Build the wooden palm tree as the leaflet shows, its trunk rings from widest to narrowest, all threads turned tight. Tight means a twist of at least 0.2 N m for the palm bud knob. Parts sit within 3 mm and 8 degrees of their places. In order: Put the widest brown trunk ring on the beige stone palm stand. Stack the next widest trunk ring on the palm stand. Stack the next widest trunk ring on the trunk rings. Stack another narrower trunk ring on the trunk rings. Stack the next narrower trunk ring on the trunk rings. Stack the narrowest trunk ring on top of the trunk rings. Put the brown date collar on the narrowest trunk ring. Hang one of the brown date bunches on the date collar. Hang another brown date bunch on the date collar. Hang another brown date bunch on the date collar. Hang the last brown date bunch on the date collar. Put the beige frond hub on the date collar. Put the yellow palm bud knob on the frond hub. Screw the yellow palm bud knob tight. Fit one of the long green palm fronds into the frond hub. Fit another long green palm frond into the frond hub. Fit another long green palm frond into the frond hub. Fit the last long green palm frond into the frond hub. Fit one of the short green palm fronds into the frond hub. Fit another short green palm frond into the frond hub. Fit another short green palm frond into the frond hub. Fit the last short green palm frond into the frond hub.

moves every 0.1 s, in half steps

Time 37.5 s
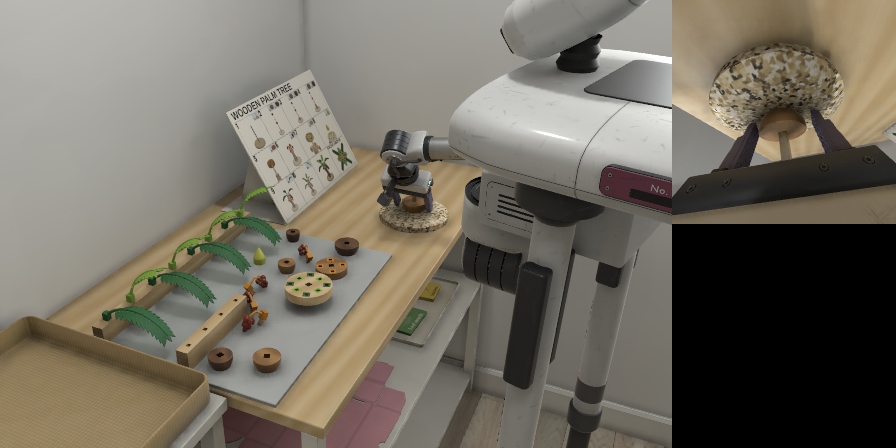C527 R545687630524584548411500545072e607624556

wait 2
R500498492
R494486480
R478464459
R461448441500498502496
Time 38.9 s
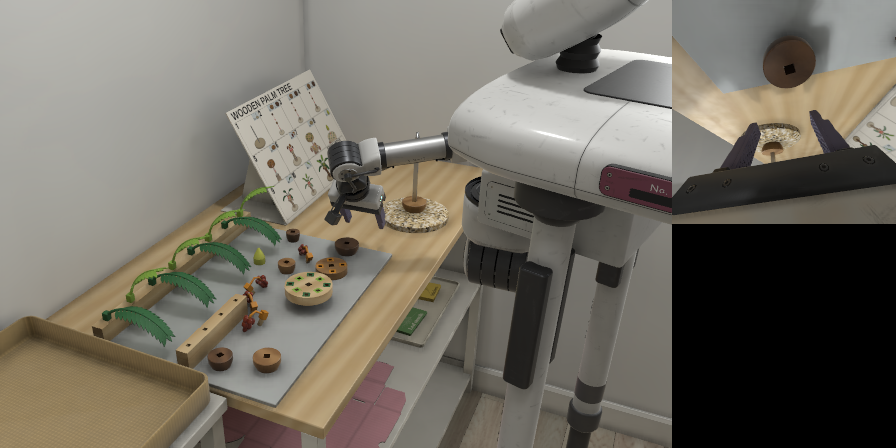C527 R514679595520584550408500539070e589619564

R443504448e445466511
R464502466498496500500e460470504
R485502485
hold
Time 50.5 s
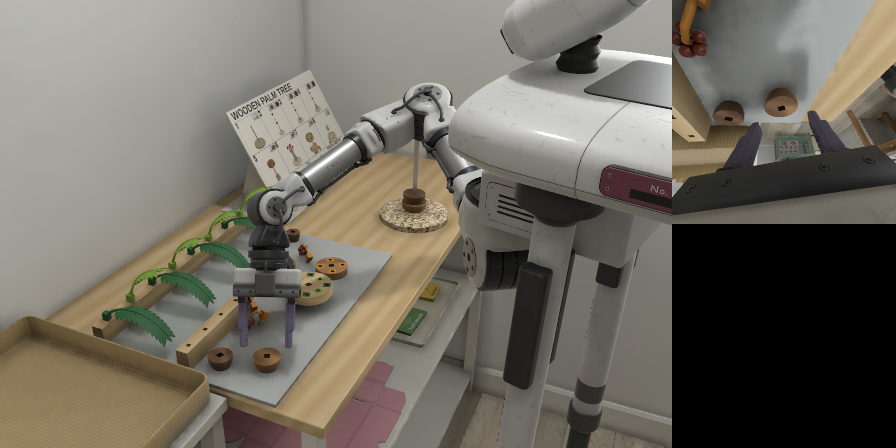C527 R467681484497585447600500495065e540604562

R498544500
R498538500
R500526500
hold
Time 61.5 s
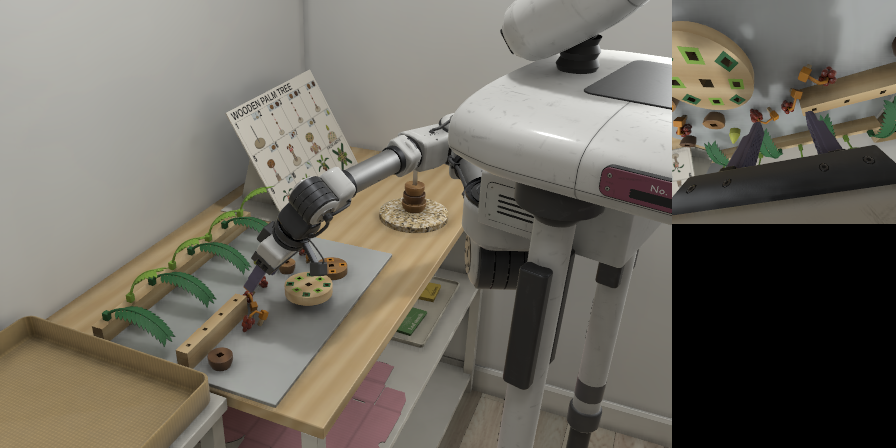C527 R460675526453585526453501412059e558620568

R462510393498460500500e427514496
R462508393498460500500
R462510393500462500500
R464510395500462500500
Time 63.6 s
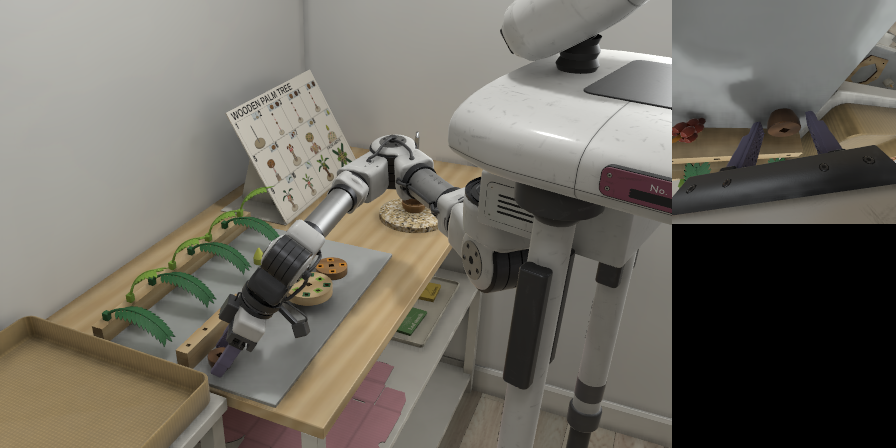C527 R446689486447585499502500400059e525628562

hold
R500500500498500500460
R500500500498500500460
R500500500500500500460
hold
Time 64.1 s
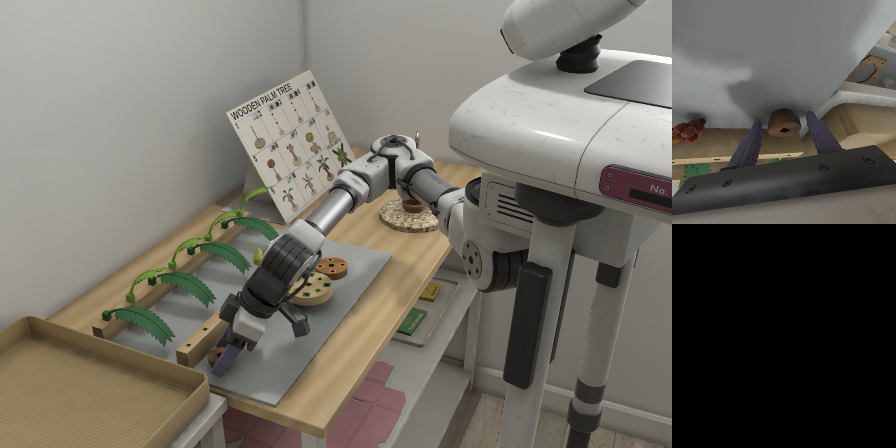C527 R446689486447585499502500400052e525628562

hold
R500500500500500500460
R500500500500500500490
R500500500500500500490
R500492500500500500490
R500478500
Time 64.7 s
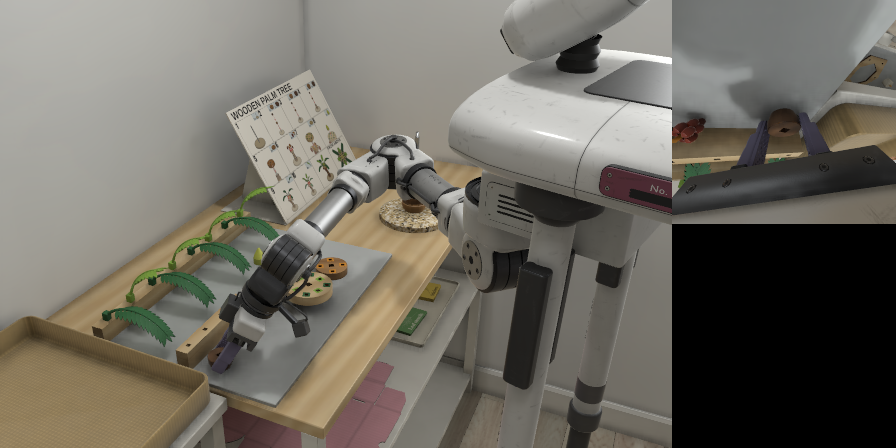C527 R446689486447585499502500400042e525628562

R502458509500504500500
R505434525500510500500e523468507
R514432554500522500500
R521446588500536500500
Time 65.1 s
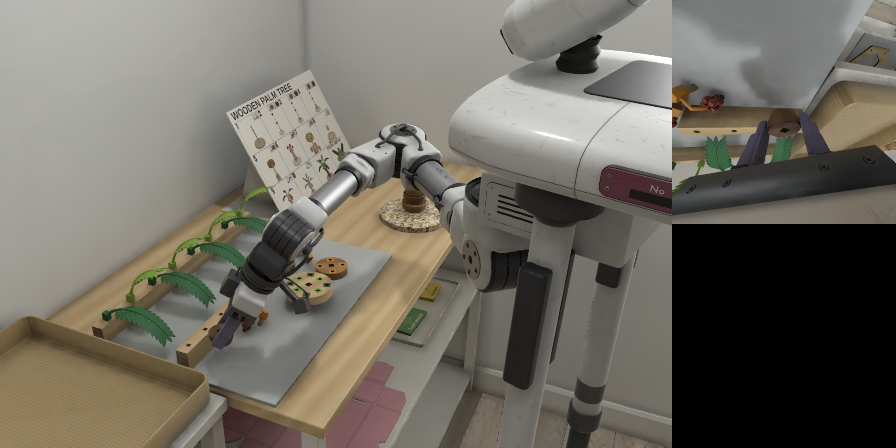C527 R447677492447585503495500400042e530622563

R527462609500546500500
R531468618500550500500
R538468616500552500500e576484515
R545468613500552500500
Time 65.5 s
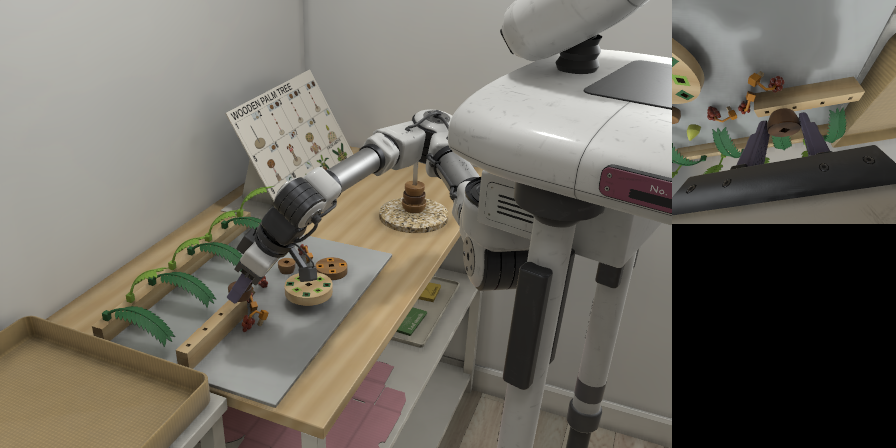C527 R454670515451585520461500408042e546617567

R549468612500550500500
R554468609502550500500
R556466607502550500500
R561466604500550498500e566482495
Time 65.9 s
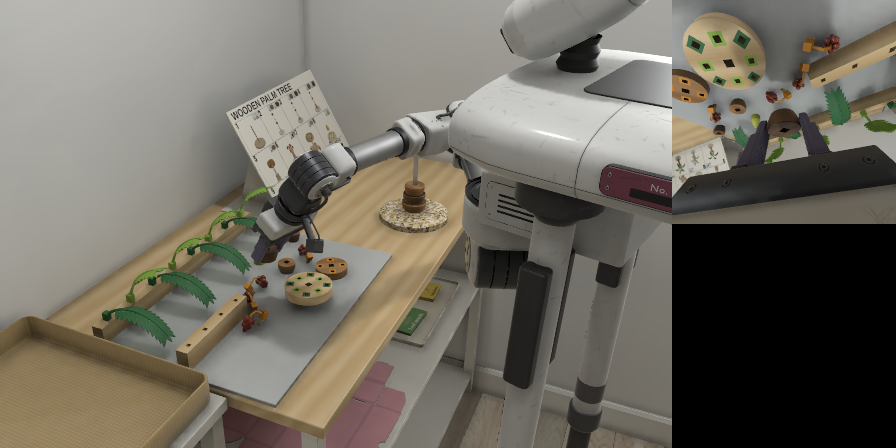C527 R464664534460585535434500424042e562613567

R563466604500550498500e563484492
R563468602500550500500e563488492
R564466600500550500500
R568466599500550500500
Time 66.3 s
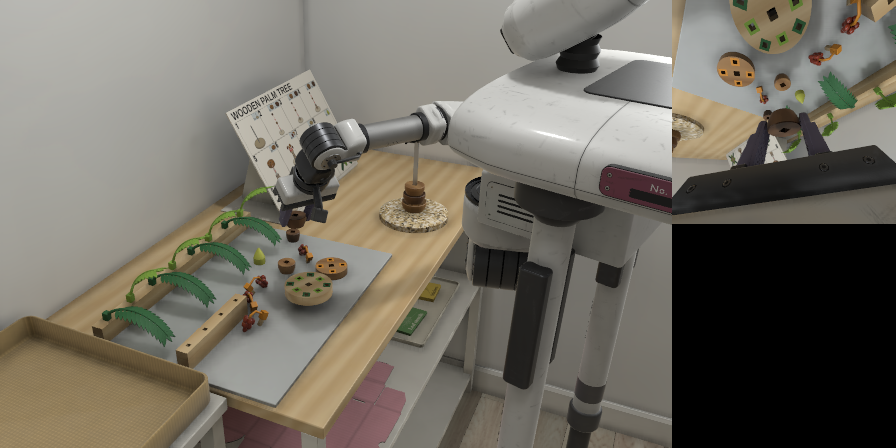C527 R478656558477585547410500456042e575610565

R568466597500550500500
R570468598500550500500
R571468596500550498500
R573466594500550498500e529486487
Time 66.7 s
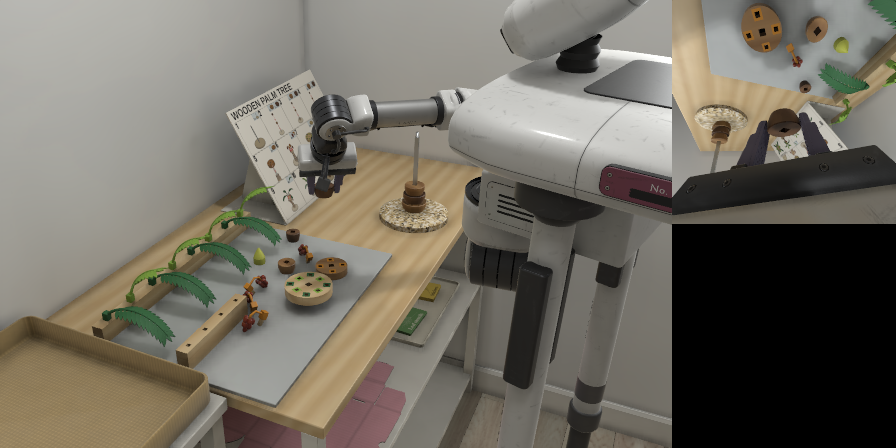C527 R493649578495585552400500491042e584606562

R574466590500550500500
R576466589502550500500
R579466587502550498500
R579466585500550498500
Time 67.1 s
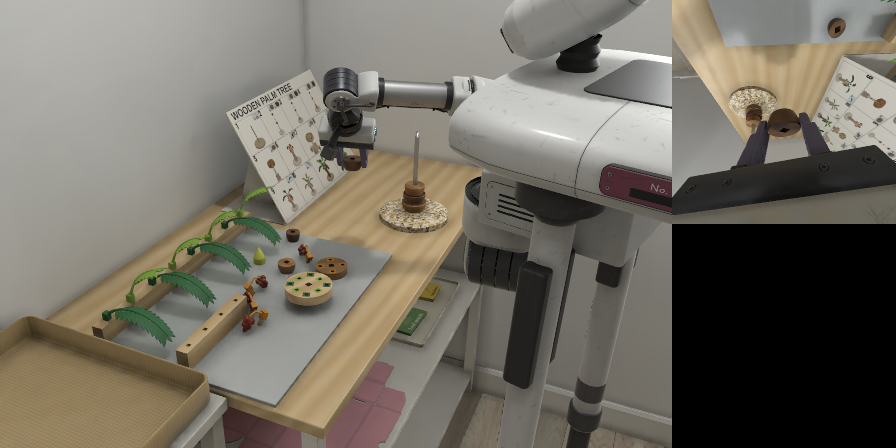C527 R509642597514585551404500527042e589603559

R581468583500550500500
R582468580502550500500e505490493
R584466578502550500500e501492496
R587466576500550500500
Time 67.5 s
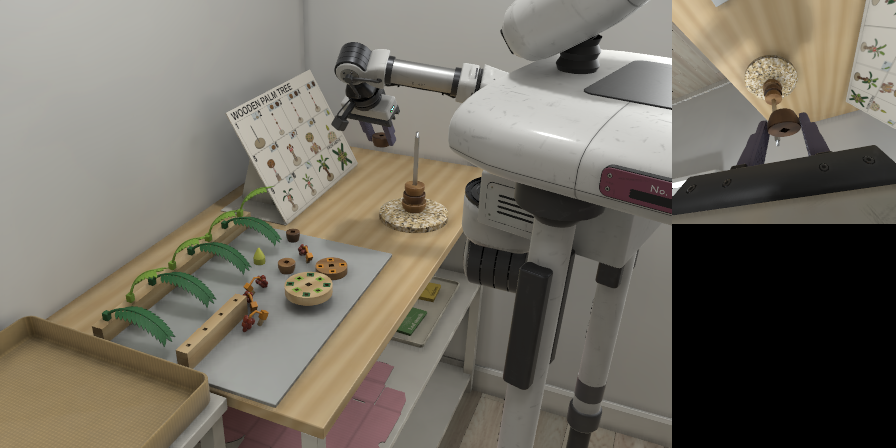C527 R526636613531585542419500559042e591600558

R586468572500548500500
R581472563500546498500
R568476550500538498500
R546482536502526498500
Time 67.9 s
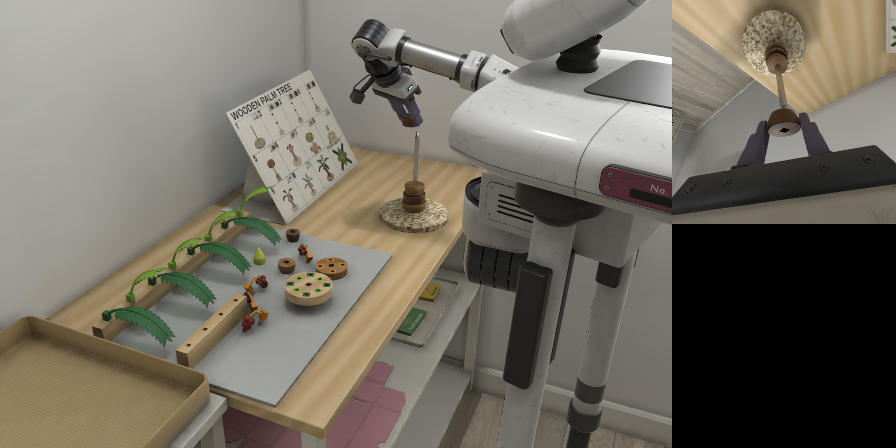C527 R543630627543585529443501582042e588598558

R527490520502514500500
R511496508
hold
hold
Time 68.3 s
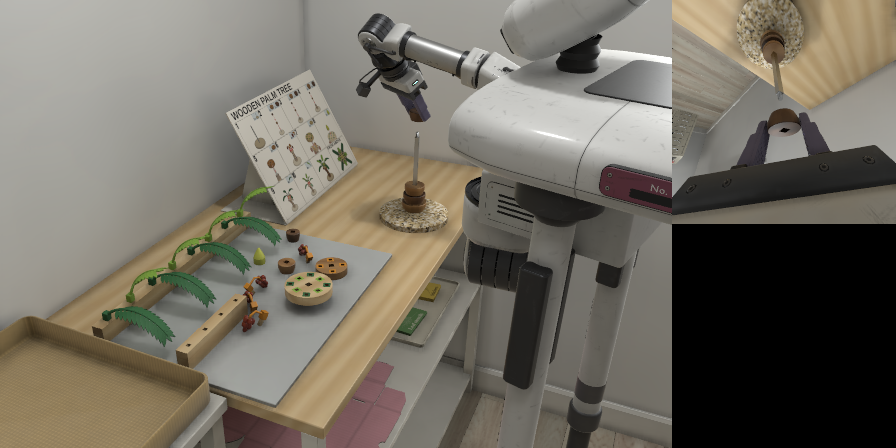C527 R546628629545585527448500585042e588597558

hold
R500512500500500498500
R502524502500498498500
R502536502500498498500
R502540502500498498500
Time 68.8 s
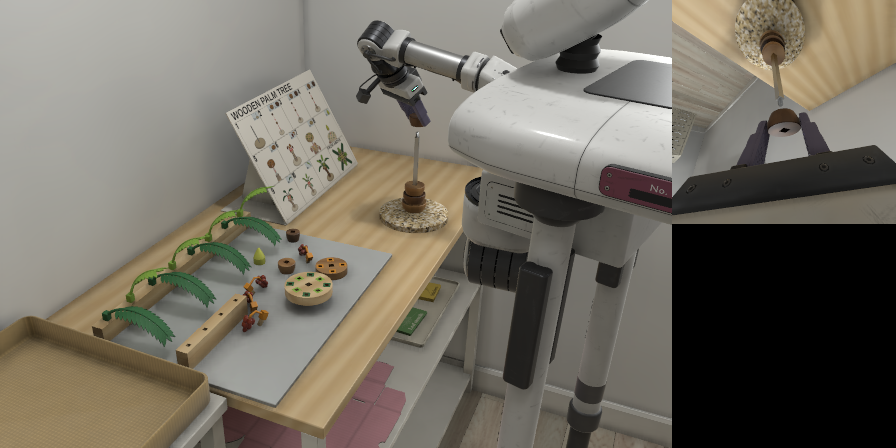C527 R546633630546584528447501585042e589599558

R500540502
R500534502
R500528500
R502522500
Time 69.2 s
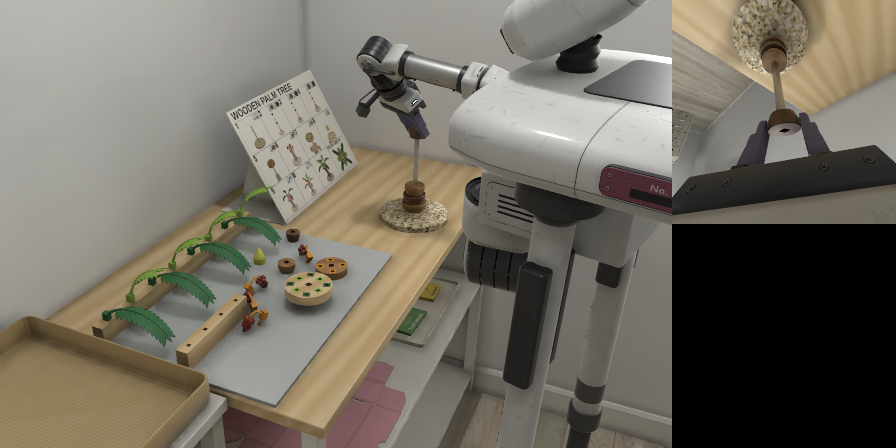C527 R546640630546584528447501585042e590602559

R500516500
hold
hold
hold
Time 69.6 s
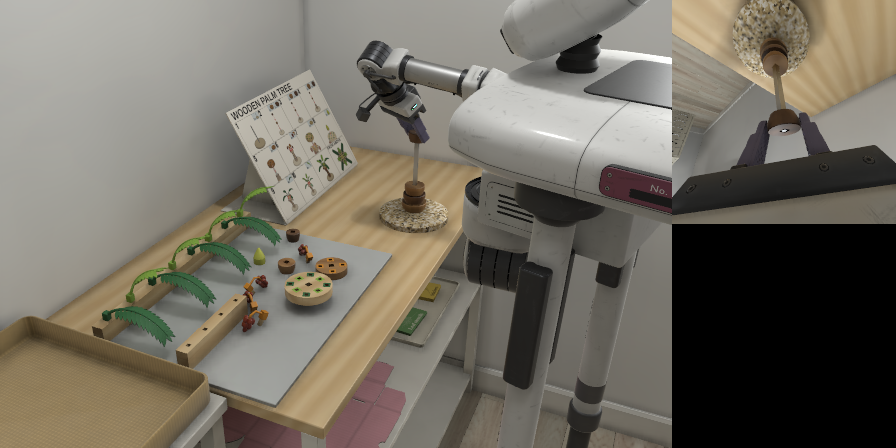C527 R546642629546584528447501585042e590603559

R500510502e501512504
R500524502e503516505
R500548502e504506501
R500566502e506504499
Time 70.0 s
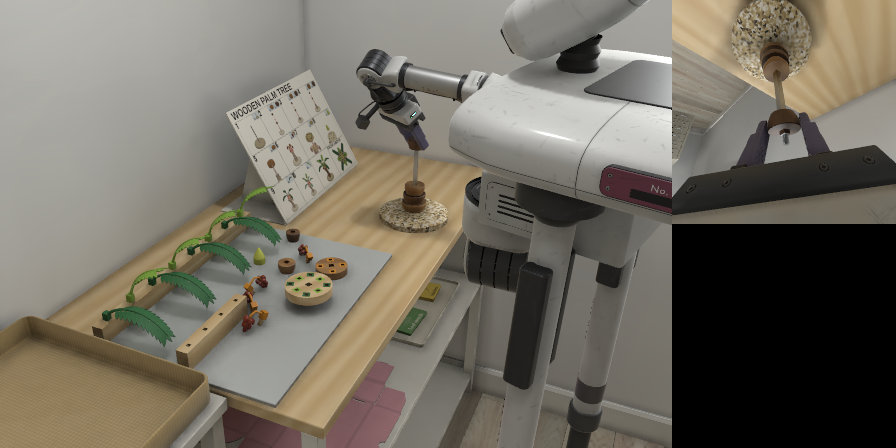C527 R546648629546584528447501585042e591604559

R499582504
R498588502
R498584502
R498570502
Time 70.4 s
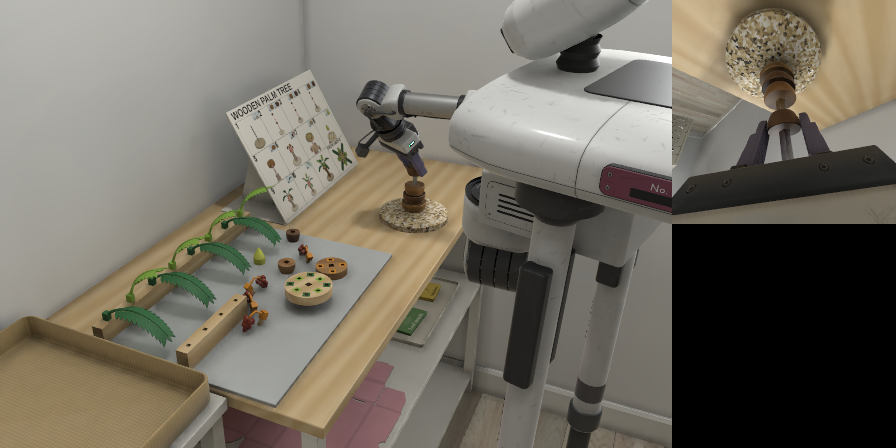C527 R546664629546584528447501585042e592610561

R498548502
R498530502500500500515
R498526502500500502500
hold
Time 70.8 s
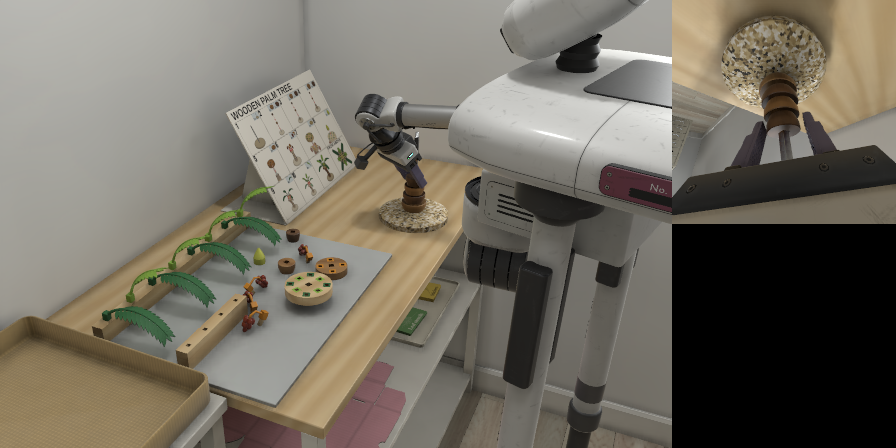C527 R546670630547584529447501585057e592613562

hold
hold
hold
R493492496
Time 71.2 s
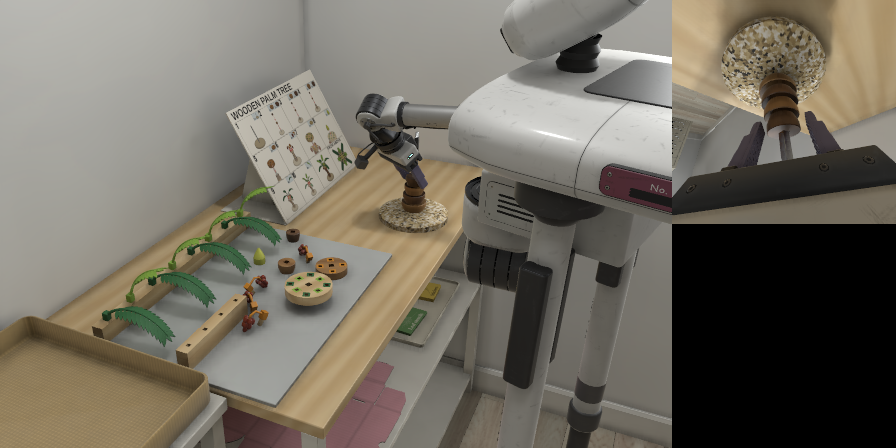C527 R546670630546584528447501585057e592613562

R484480489
R466464477500498500500
R452456466500494500500
R434470450500484500500
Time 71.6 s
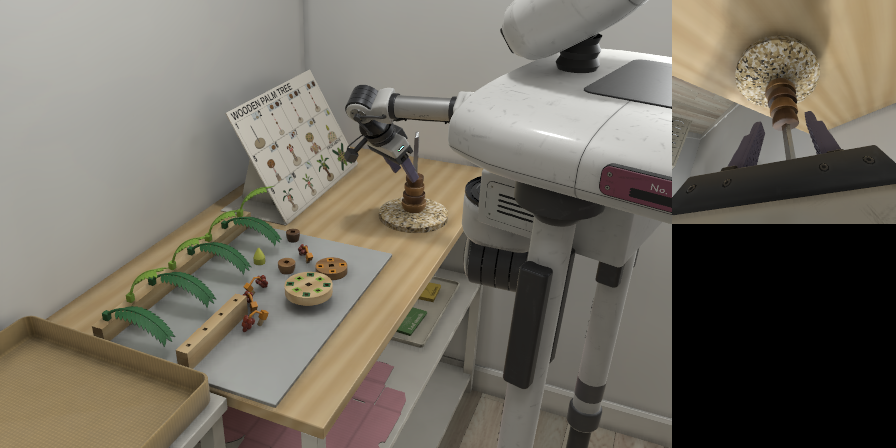C527 R538663624545584530444500583057e589610562

R427496438500472500496e489496502
R420514431500464500500e491506504
R420522431500464502500
R420522429500464502500
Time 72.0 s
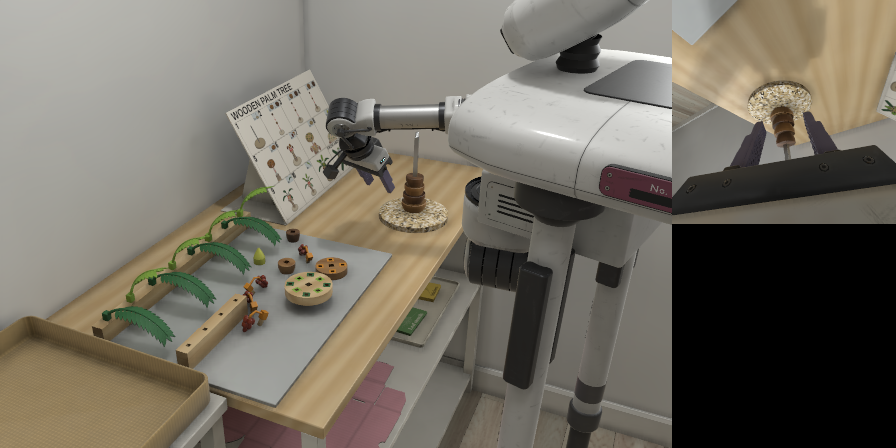C527 R522665610536584540426500567053e587610562

R420522429498462500500
R420522429498462500500
R420524429498462500500
R420524429500464502500e461516513
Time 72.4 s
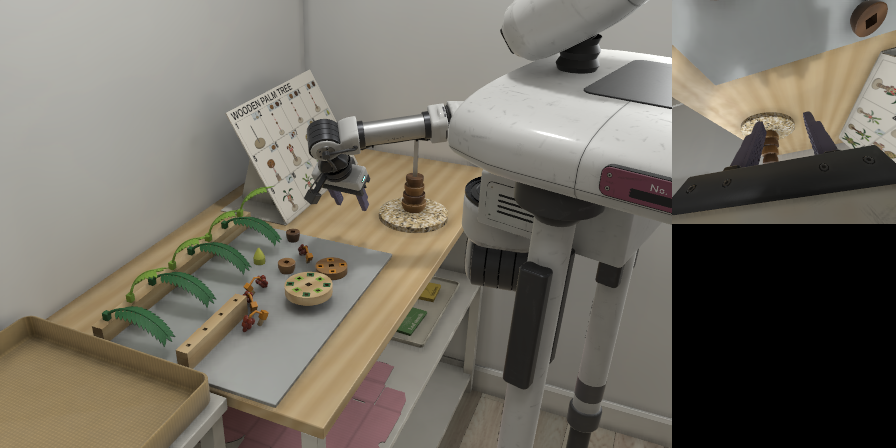C527 R505670596524584548410501544053e581610564

R421524427500464502500
R421524427498462500500
R419522427498462500500
R419522427500462500500
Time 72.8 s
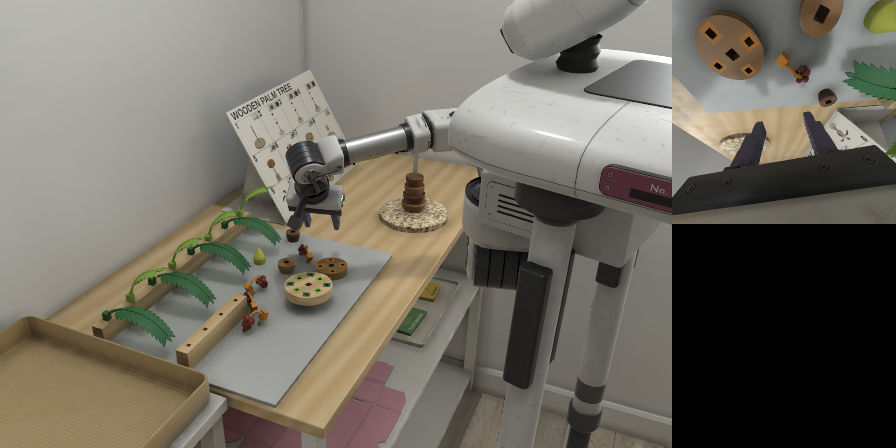C527 R488675581511585552402500519053e571612567

R421522427500464502500
R426520432498466502500e444516505
R434518440498470500500e448518504
R452514456500476500500
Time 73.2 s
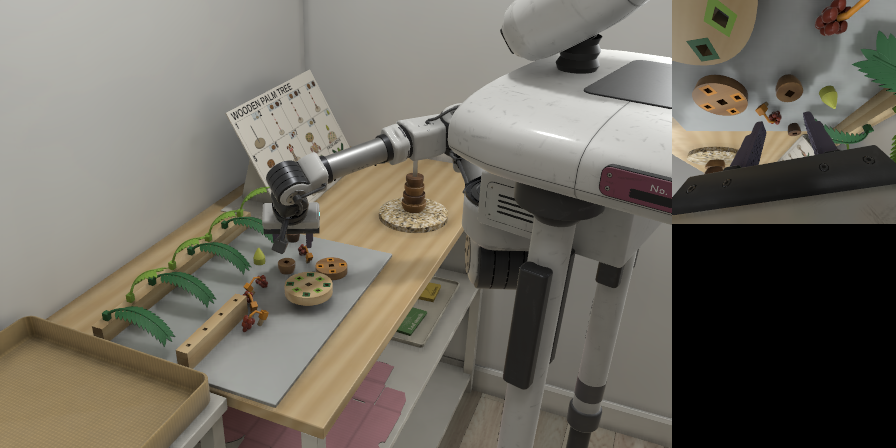C527 R474679567498585553400500496053e559615568

R469510471500484500500
R486504487
hold
hold
hold
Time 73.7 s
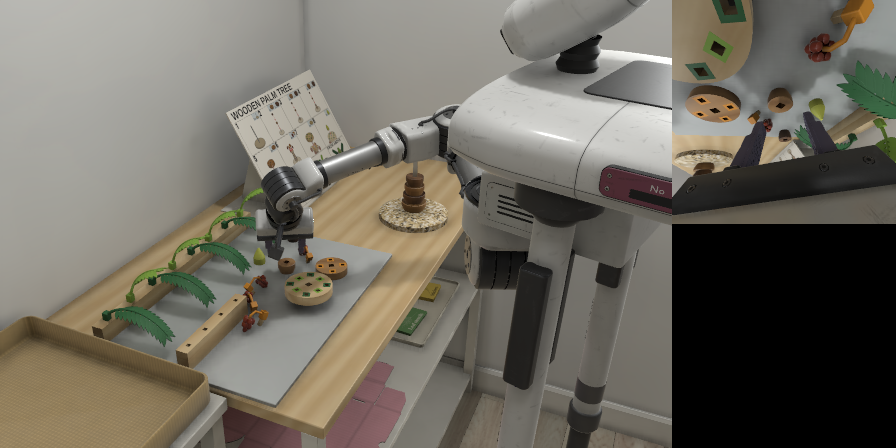C527 R471680565496585553400500491053e555615568

hold
R502500500
hold
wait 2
R500508500
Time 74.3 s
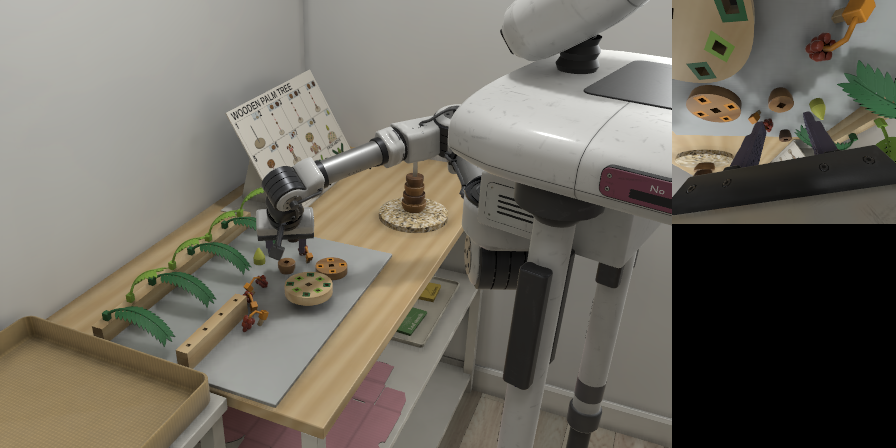C527 R471680565496585553400500491053e556615568

R500518500
R500534498
R500542498
R500540500
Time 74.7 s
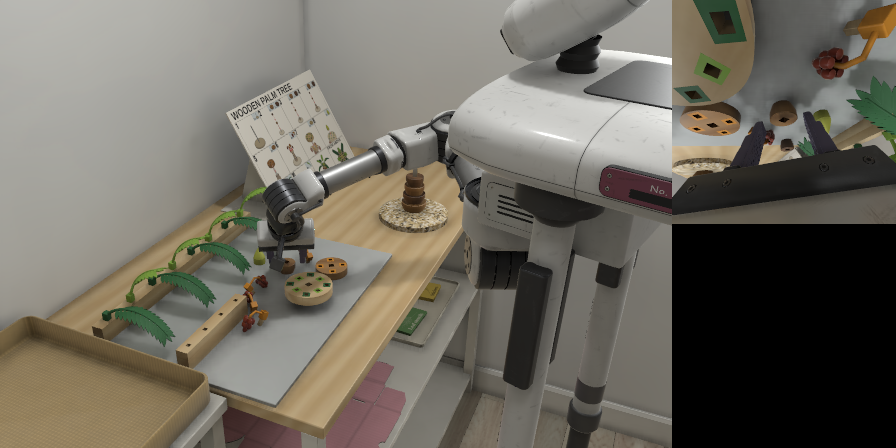C527 R471687565496585553400500491053e555618568

R500526500
R500514500
R500504500
hold
hold
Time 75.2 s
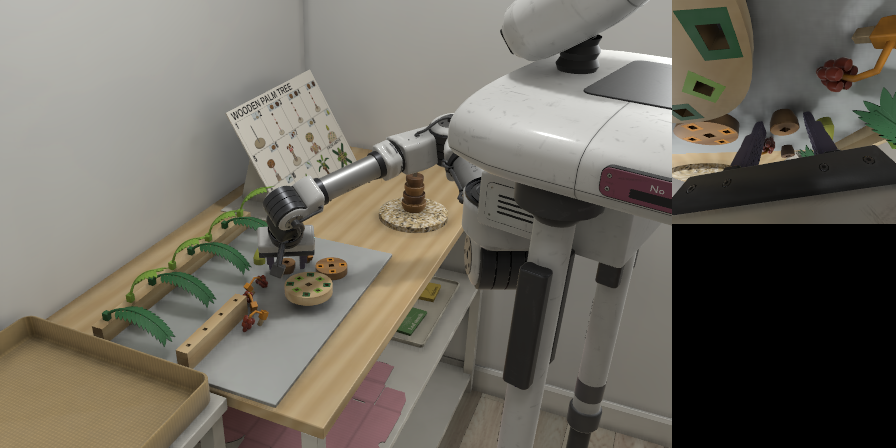C527 R471689565496585553400500491053e554620568

R500500500500500500460
R500500500500500500460
R500500500500500500460
R500500500500500500460
R500500500500500500463
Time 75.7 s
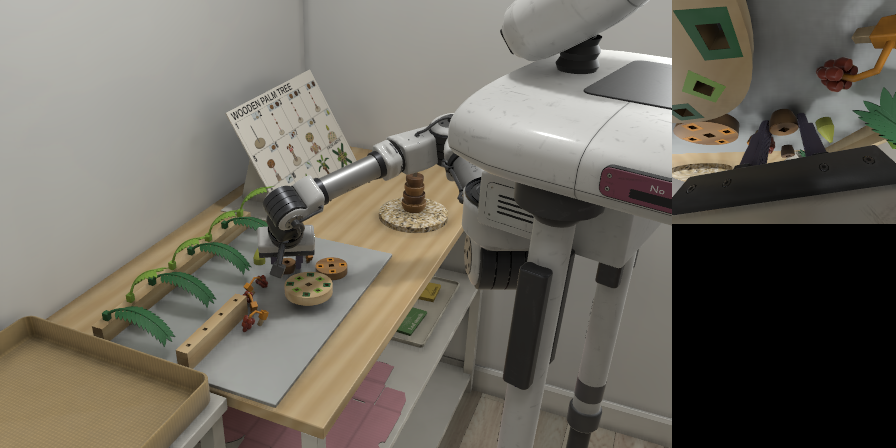C527 R471689565496585553400500491037e554620568

hold
R500492500
R500480500
R505458503500502500500
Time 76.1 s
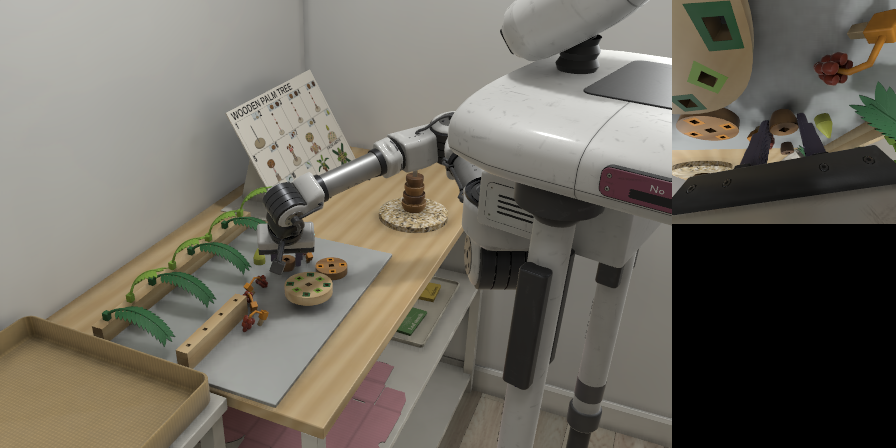C527 R471687565496585553400500491036e555619568

R512434511500504500500e519470496
R531426527500512500500e538468495
R554434547500522500500e554470494
R571444565500530500500e565472492
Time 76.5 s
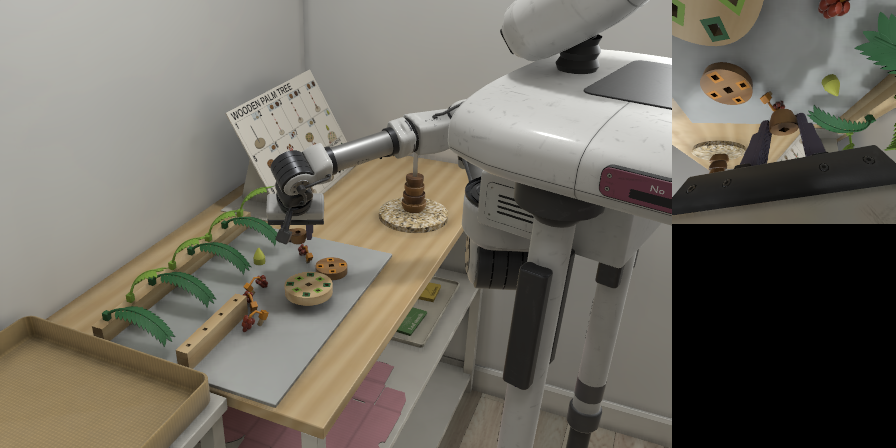C527 R477674570500585553400500500036e562613567

R578448571500534500500e567476491
R578450569500534500500
R578450569500532500500
R578448569500532500500
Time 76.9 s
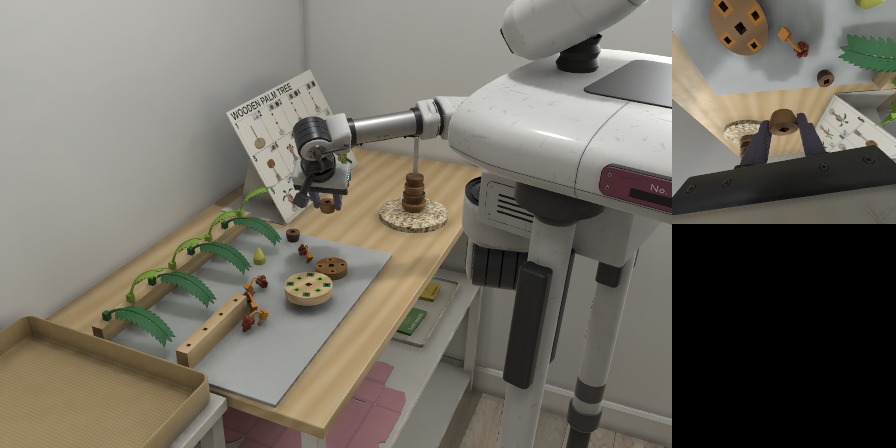C527 R495662586513585551403500526036e575608565

R578448569500534498500
R578450569500532498500
R576450568500532498500
R578450567500532500500e536486485
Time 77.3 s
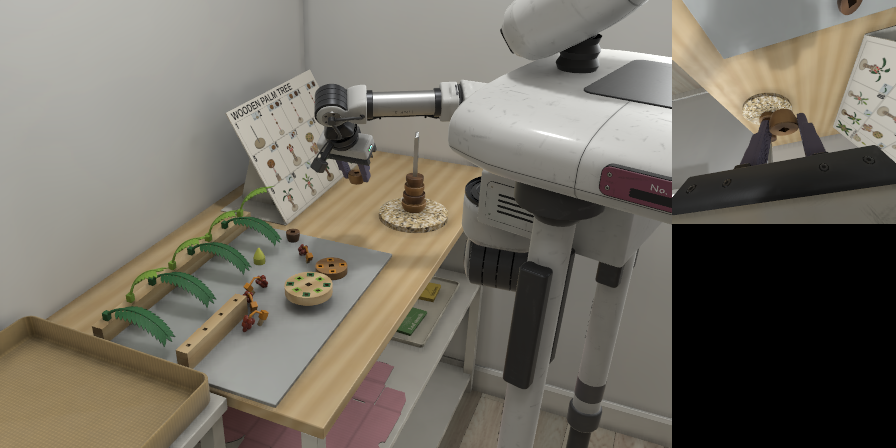C527 R512652600525585546412501548036e585603561

R577448566502532500500e529488485
R577450566502532500500
R577448566500532498500
R577448566500534500500
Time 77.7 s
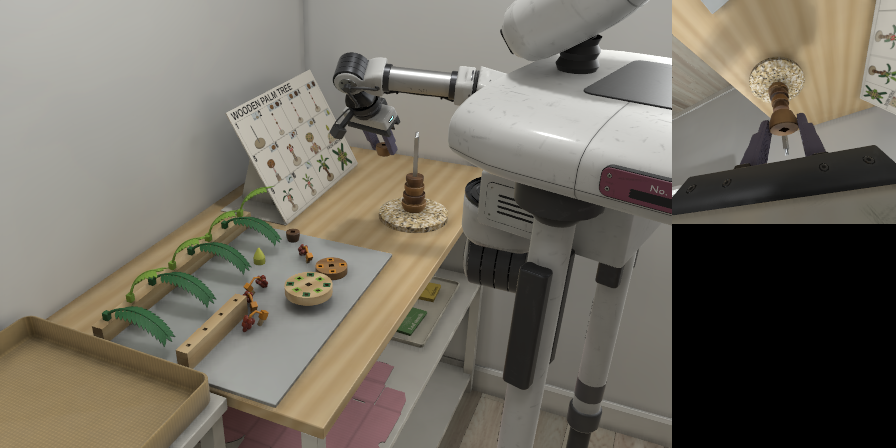C527 R526642612534585540423500564036e590600558

R577448566500532500500
R573452563500530500500
R570454559502528498500
R556464548502524498500
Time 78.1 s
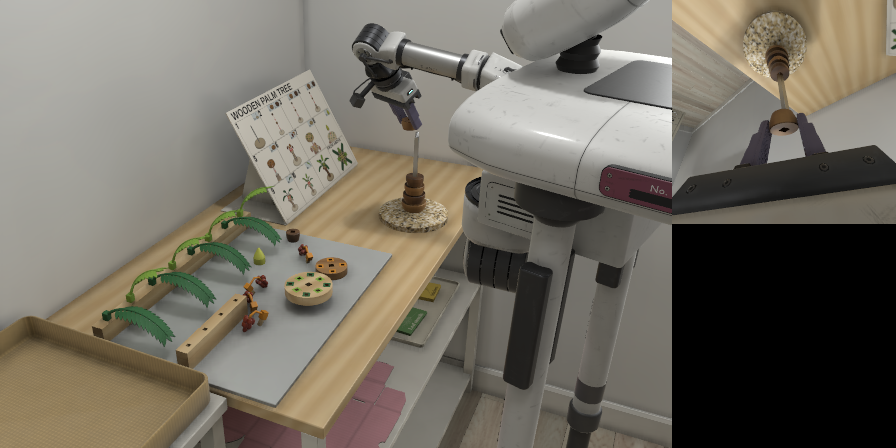C527 R543631626543585531442500581036e590596556

R536474534500516498500
R519486518500508500500
R509494508500504500500
hold
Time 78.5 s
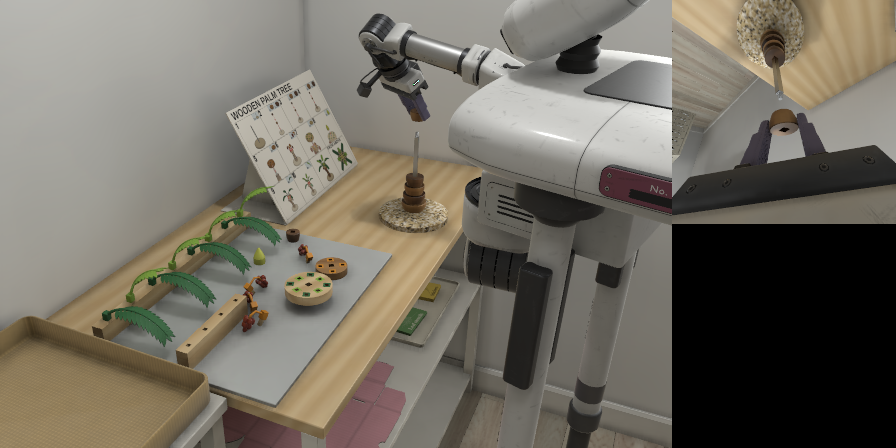C527 R547628630545585528447501585036e588595556

hold
hold
hold
R498510500
R498524500502498498500
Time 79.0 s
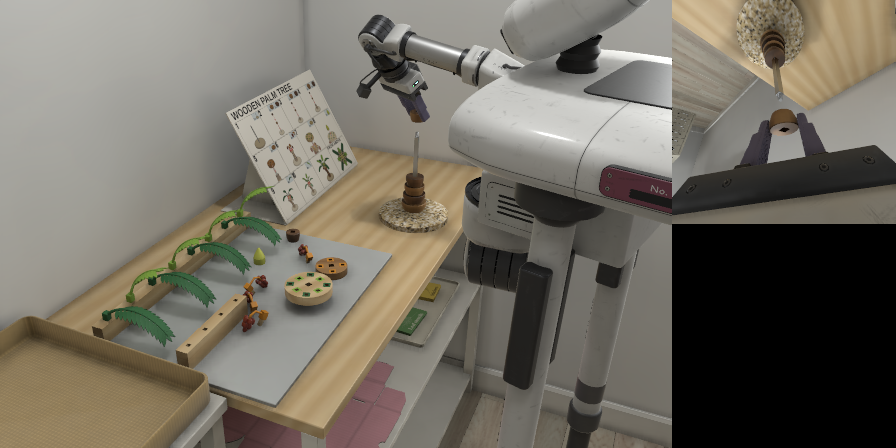C527 R546630630545585528446501584036e588595557

R500536500
R500540500
R500538500
R500532500
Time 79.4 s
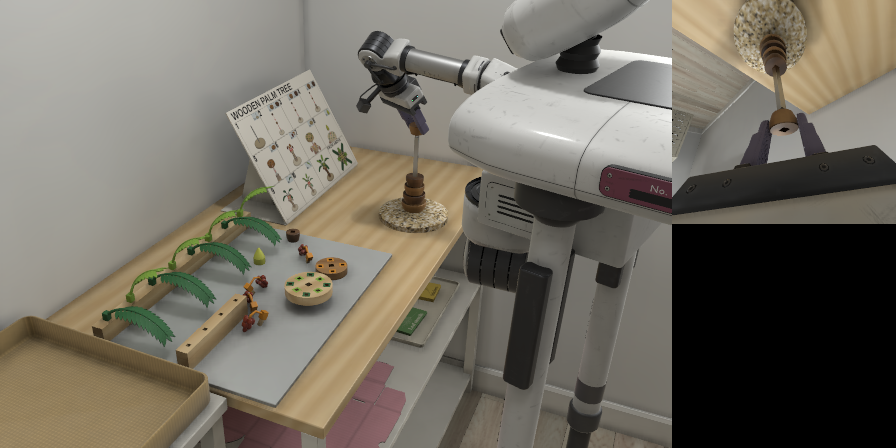C527 R546638630545584529446500584036e590598557

R500526500e507518505
R498522500
R498514500
R500504500
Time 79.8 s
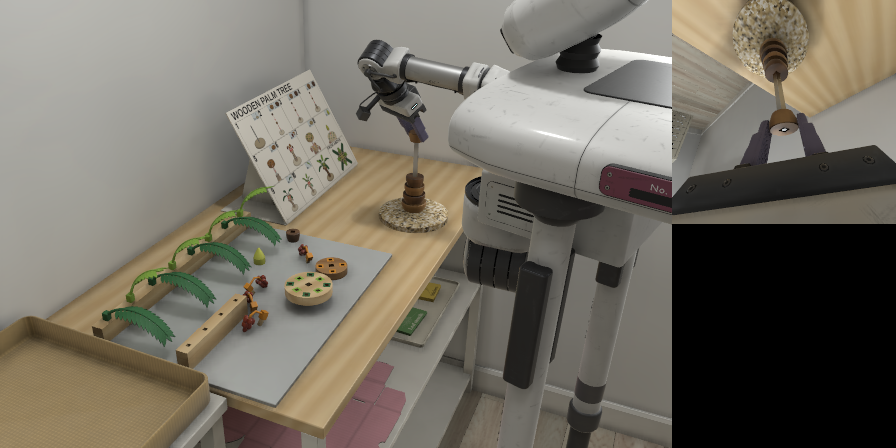C527 R546641630545584529446500584036e591601558

hold
hold
R500512500
R500528500
R500556500
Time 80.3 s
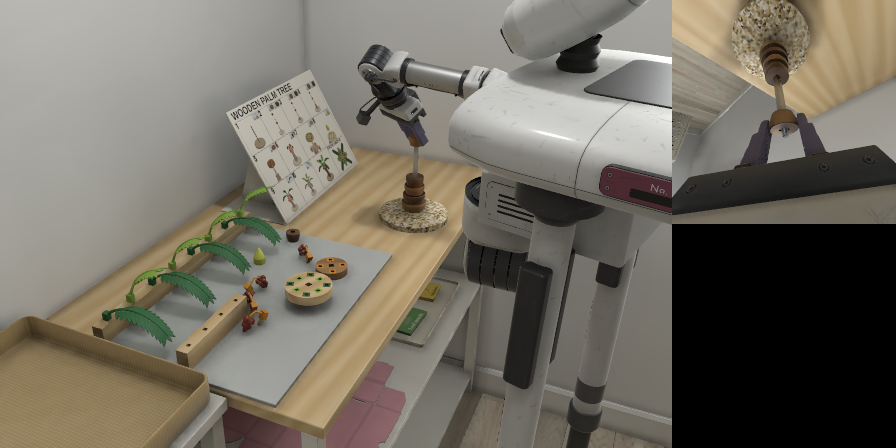C527 R546645630545584529446500584036e591602558

R498576500
R498584502
R498576502
R498556500
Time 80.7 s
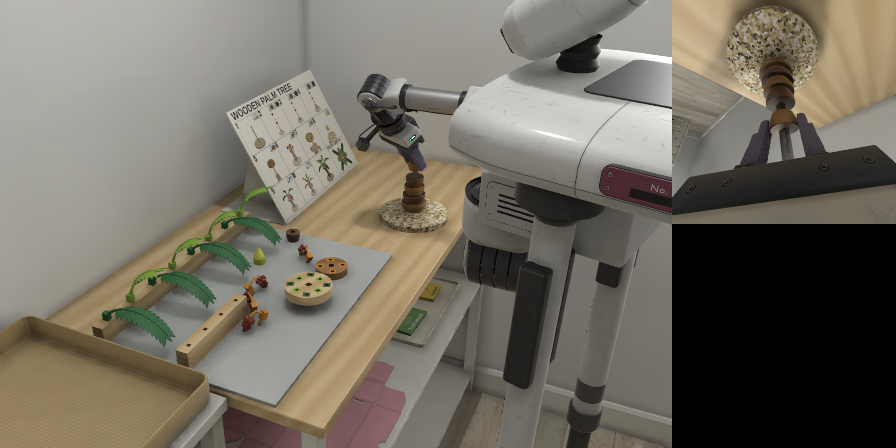C527 R546661630545584529446500584036e592609560

R498536500500498500515
R498516500
R498506500
hold
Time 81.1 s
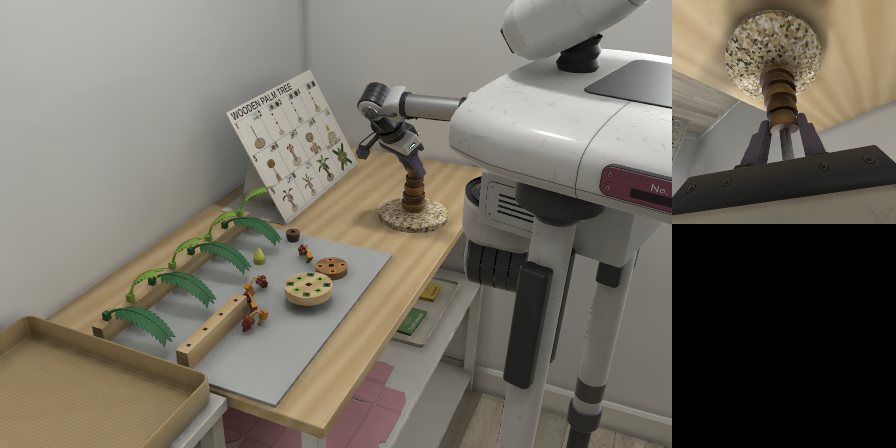C527 R546664629545584529445500584042e593611561

hold
hold
hold
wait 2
R493490496
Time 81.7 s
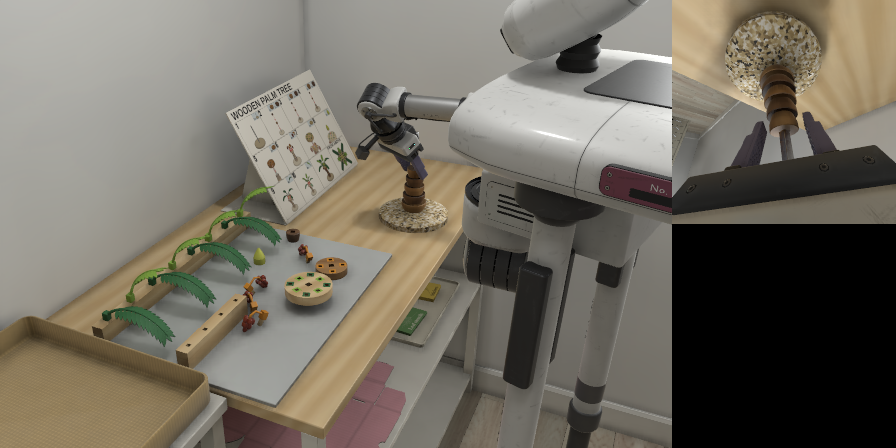C527 R546664629545584529445500584051e593611561

R482478488
R462464476500494500500
R441458468500484500496e481484502
R418480463500464500500
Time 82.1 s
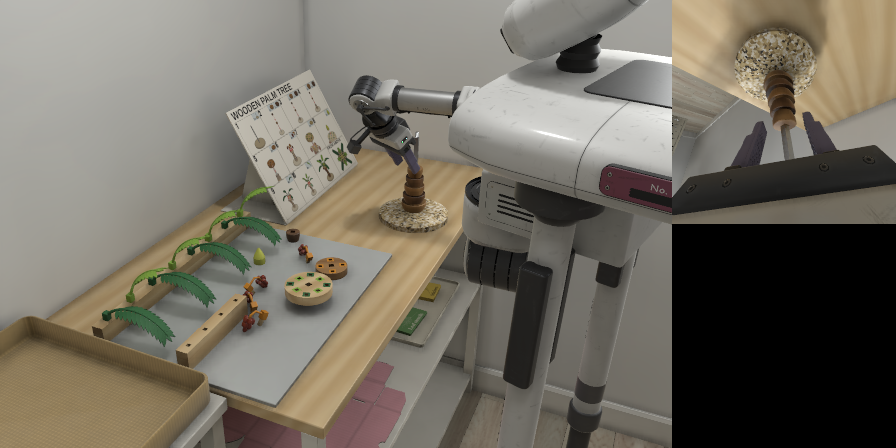C527 R538658625544584531441500581051e590608561

R403512462500444500500
R399534464500434500500
R399538464500430500500
R400538462500430500500
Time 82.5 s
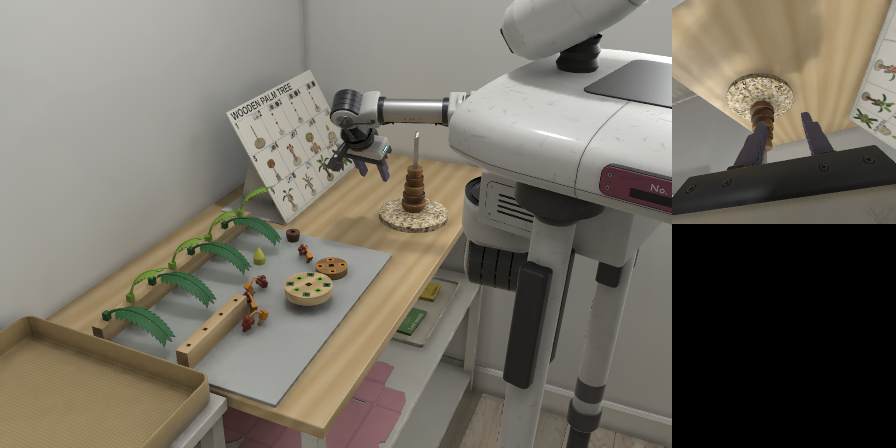C527 R518662618526584547412500548047e588609562

R398538459500430500500
R398538459498430502500e490530510
R398538459498430502500e485534511
R396536459500430500500e479532512
